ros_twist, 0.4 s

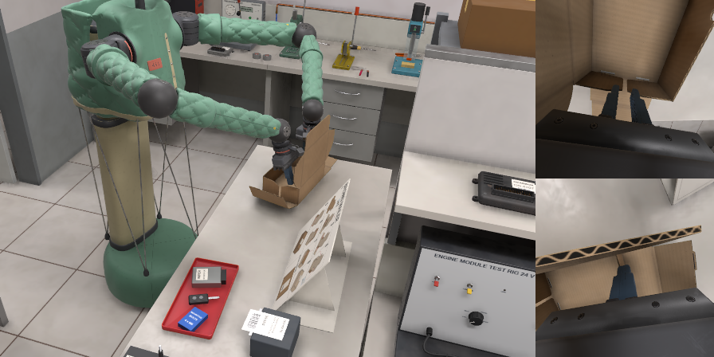R 821 -56 108, 30 2 -95, 3 -100 -2, 0. L 766 197 80, 1 0 -100, -100 0 -1, 21. Base. Camera 1570 -1507 1180, -42 72 -55, 85 53 4

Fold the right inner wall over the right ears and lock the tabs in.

right_twist: {linear: {x: -0.047, y: -0.139, z: 0.066}, angular: {x: 0.52, y: 0.28, z: 0.08}}
right_gripper: {position: 0.000}
left_twist: {linear: {x: 0.000, y: -0.003, z: 0.001}, angular: {x: 0.00, y: 0.00, z: 0.00}}
left_gripper: {position: 0.024}
cmd_vel: {linear: {x: 0.000, y: 0.000}, angular: {z: 0.002}}
